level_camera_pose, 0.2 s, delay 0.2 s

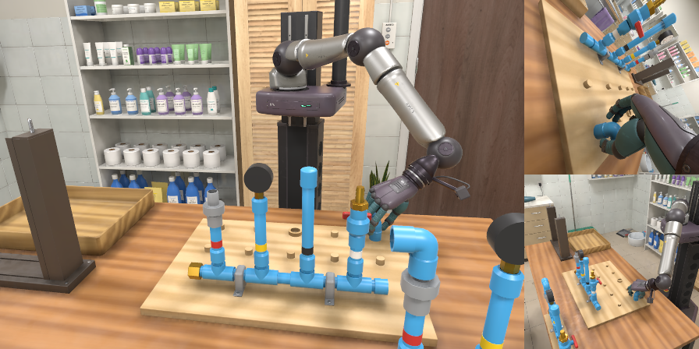R 270 451 818, -30 93 21, -85 -16 -50, 38, tips 15 20 125, 23 72 125, 6 73 125, -10 40 66, -21 39 59. Base. Camera 1243, -1 35 94, 100 3 0
R568613455470593521415484450038t500500500i500500500m500500500r500500500l500500500 B500500500

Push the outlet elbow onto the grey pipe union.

R567616455470593521415484450024t500508500i500494500m500492500
